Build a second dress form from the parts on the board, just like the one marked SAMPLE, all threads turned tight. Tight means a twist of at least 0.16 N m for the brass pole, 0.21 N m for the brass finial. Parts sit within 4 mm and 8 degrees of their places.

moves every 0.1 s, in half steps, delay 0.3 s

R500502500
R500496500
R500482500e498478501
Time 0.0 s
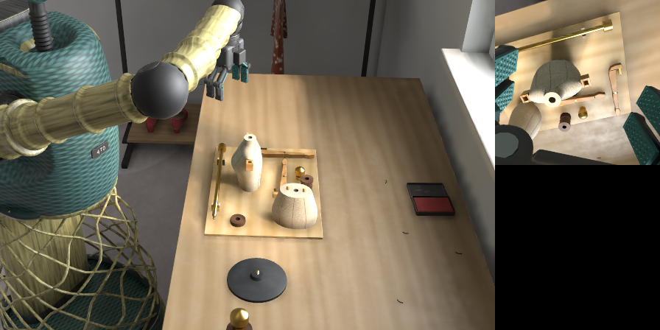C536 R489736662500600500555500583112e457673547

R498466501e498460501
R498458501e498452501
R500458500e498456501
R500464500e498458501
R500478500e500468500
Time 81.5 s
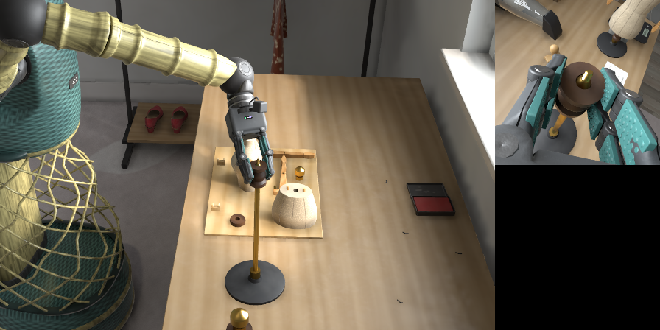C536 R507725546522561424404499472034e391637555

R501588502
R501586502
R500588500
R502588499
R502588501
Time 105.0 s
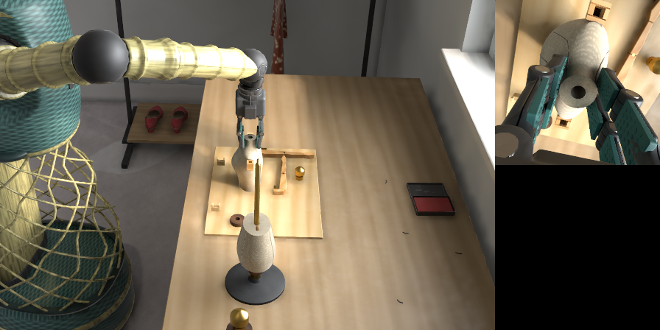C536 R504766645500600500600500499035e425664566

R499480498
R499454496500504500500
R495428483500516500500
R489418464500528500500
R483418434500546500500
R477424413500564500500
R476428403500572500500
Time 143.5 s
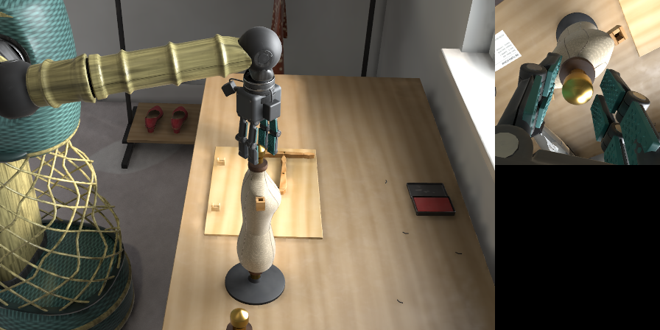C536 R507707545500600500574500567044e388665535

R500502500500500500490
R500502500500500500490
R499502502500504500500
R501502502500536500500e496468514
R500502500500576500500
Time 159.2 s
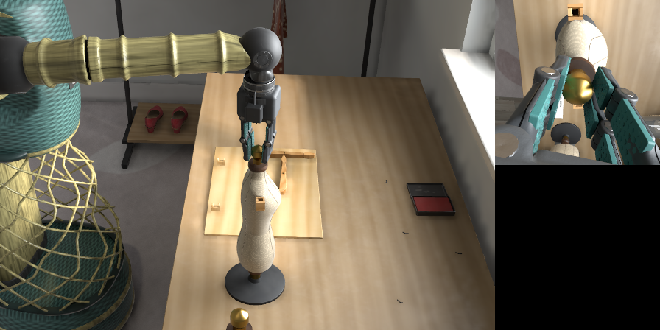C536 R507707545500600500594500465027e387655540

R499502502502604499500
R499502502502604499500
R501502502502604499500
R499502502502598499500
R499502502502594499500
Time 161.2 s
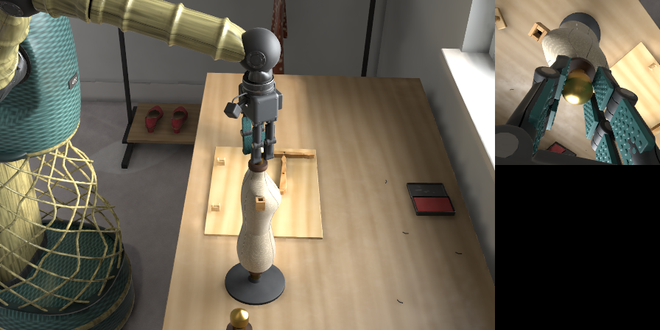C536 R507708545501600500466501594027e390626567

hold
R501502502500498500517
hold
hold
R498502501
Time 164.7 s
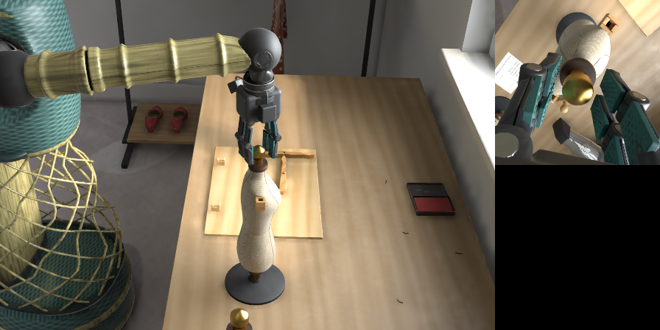C536 R507708545500600499586500551044e388661537

hold
hold
R501500502500502500460
R501500502500502500460
R499500502500500500460
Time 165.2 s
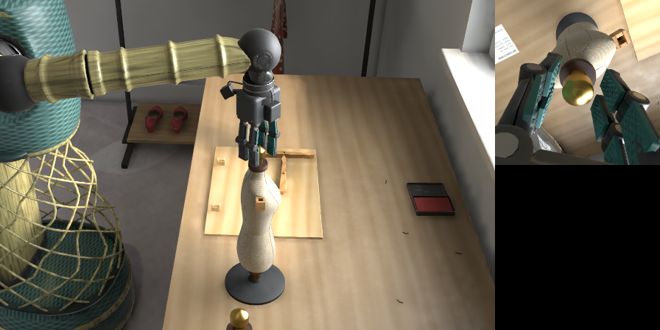C536 R507708545500600500569500572044e388663536

hold
hold
hold
R501502502500524500500
R501502502500566500500
R499502502500594500500
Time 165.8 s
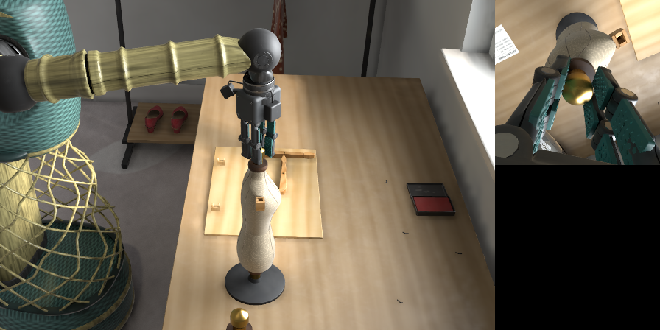C536 R507708545500600500570500572027e388663536

R499502502502602499500
R498502501502602499500
R499502502502604499500
R501502502502604499500
R499502502502602499500e498472515
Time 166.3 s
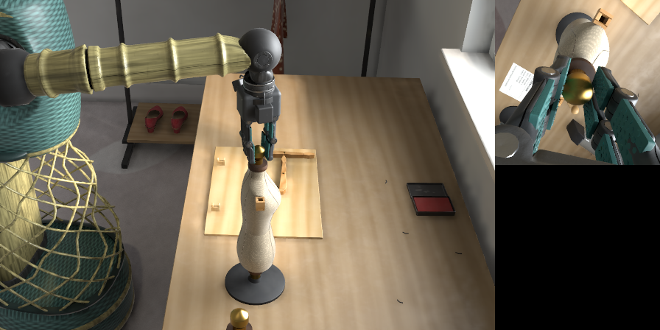C536 R507708545500600500598500518027e387660537

R499502502502602499500
R499502502502604499500
R499504502502604499500
R499504502502604499500
R499504502502604499500
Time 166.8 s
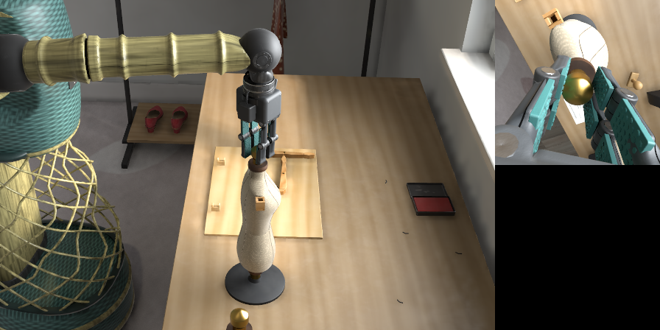C536 R507708545500600500570500428027e387654540

R499504502502602499500
R499504502502604499500
R501504502504604499500
R501504502504604499500
R499504502502602499500e501468527
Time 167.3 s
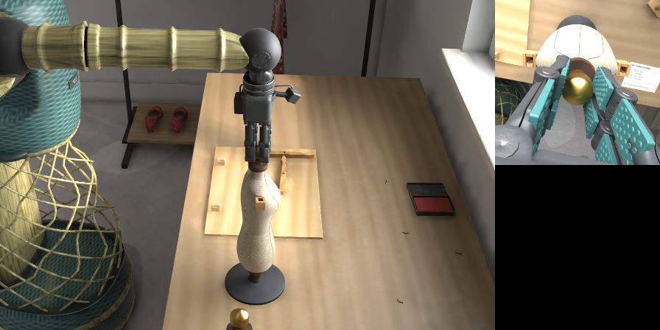C536 R507708545500600499479500402027e386647544

R499504502502604499500
R501504502502604499500
R501504502502594499500
R499504502501580498500
R499504502501570498500
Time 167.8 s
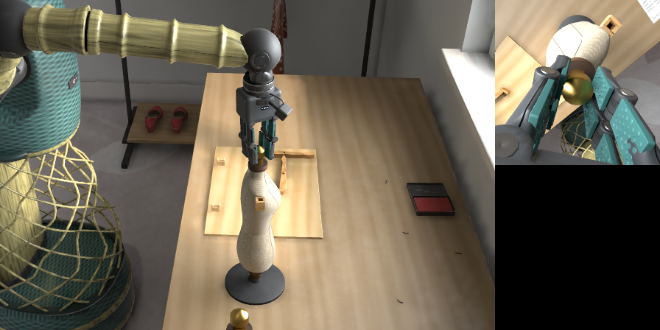C536 R507708545500600500407500464027e387640551

R501504502500568500500
R501504502500552500500
R501504502500526500500
hold
R500502500500496500500
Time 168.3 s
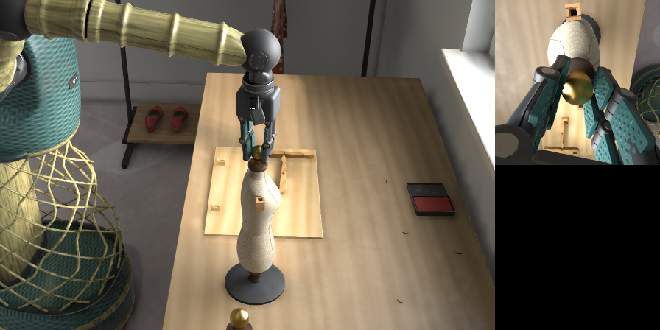C536 R507708545501600500407501537027e388634557

hold
hold
hold
hold
R501502502500522500500
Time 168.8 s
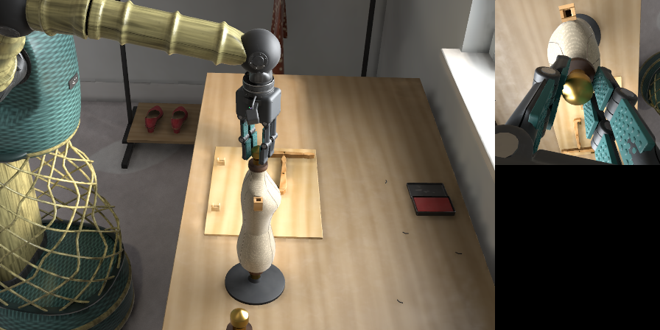C536 R507708545501600500411501546027e388633558

R501502502500546500500
R501502502500556500500
R501502502502558499500
R500502500502560499500
R498502501500558500500
R498502501500558500500
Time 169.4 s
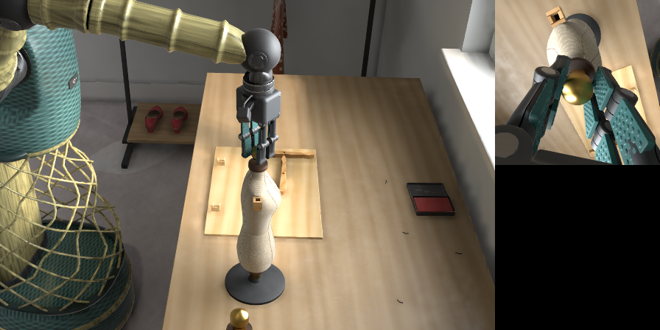C536 R507708545501600500430501571027e389631561

R501502502500558500500
R501502502500558500500
R501502502502554499500
R500502500500534500500
R500502500500512500500
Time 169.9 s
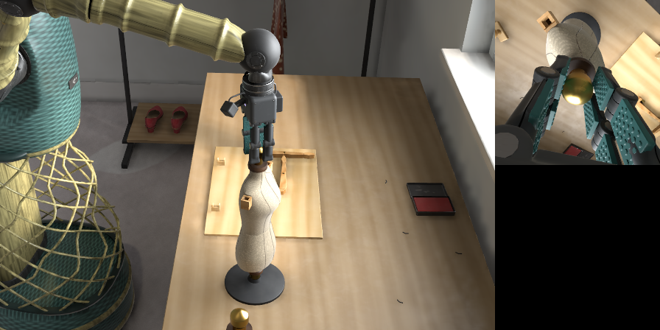C536 R507708545501600500476501597028e390626567

hold
hold
R501502502500502500523
hold
hold
hold
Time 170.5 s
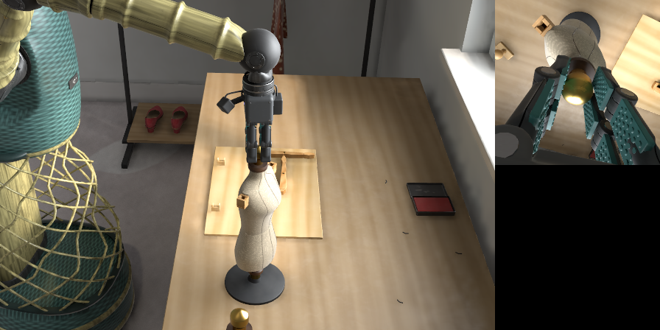C536 R507708545501600500495500600027e391624570

hold
hold
R499474502
R499446504
R503424516501496498500
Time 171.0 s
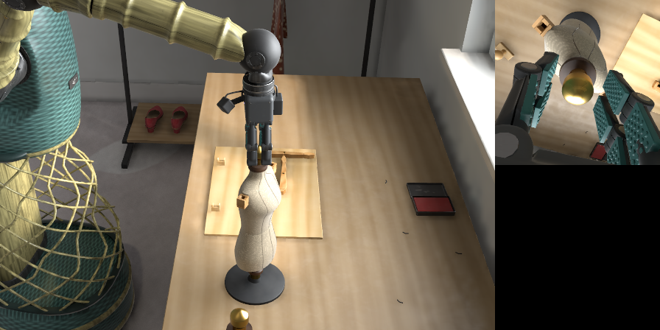C536 R507708545501600500496500600050e391624570

R506422536500488492500
R516446570501472483500
R523484602505458476500
R525528607507452475500
R525566601508454477500e483512470
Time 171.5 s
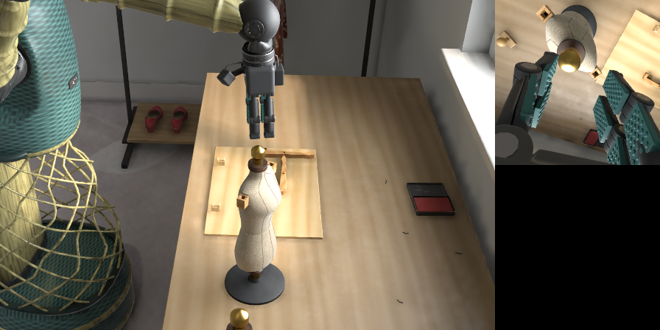C536 R509692551506600500489500599050e388621572

R523586593510458478500e495526462
R522592589513460480500e504538455
R519598586515462479500
R518600584515464481500
R517604580514466485500e529584435
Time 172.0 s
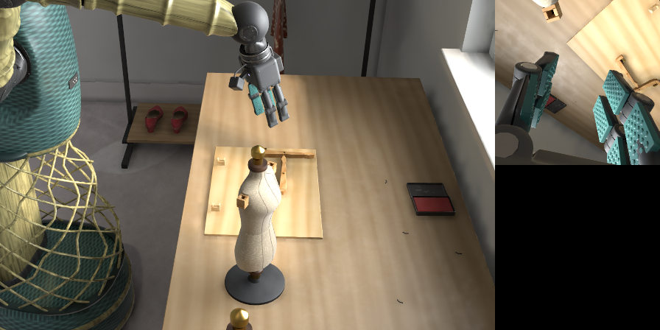C536 R515704578524596514449501586050e383622567

R518606578514466485500e537598433
R518606576517466487500
R516604577519466486500
R516606577519466488500
R516608577518468491500
